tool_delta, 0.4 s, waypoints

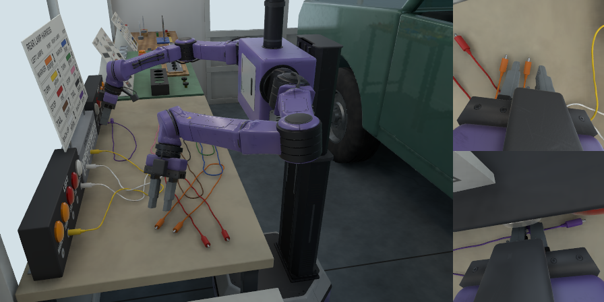R -481 581 1376, -37 93 -8, -19 1 98, 12. L -170 565 791, -16 86 -48, -95 0 31, 30. Base. Camera 626, 0 46 89, 100 0 0

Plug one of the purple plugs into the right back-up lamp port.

R513501504499502500488 L500502501500500500500 B500500500
